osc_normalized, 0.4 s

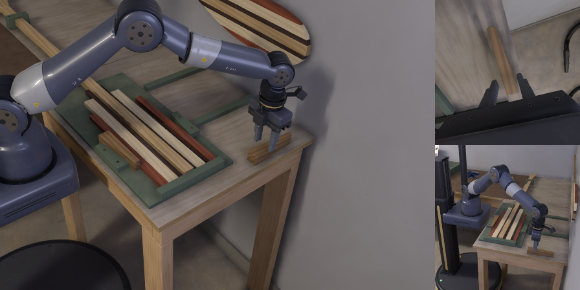R 588 -333 902, 0 0 -100, 0 -100 0, 42. Base. Camera -167 -933 1670, 53 55 -64, 76 -65 7

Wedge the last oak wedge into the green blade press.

[0.000, -0.001, -0.111, 0.000, 0.000, 0.000, 0.23, 0.000, 0.000, 0.000]
